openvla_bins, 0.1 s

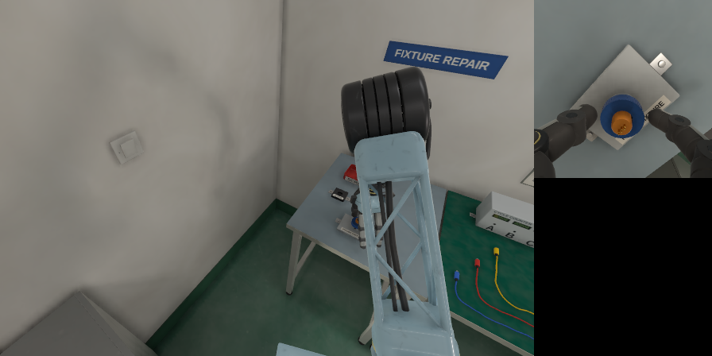R 377 177 974, 1 75 66, 10 66 -75, 59, tips 0 -42 176, 30 112 167, 0 40 178, -30 113 167. Camera 837, 0 -74 -67

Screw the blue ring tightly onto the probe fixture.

128 128 128 128 99 101 99 128 128 128 128 130 127 128 128 128 128 128 128
